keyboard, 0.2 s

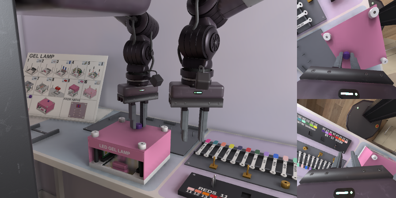R 103 232 535, 0 100 1, -100 0 -3, 27. L -29 271 709, 0 100 0, -86 -1 -52, 23. Base. Camera 375, 0 27 96, 100 -1 0

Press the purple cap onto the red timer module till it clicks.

L> s1 z15
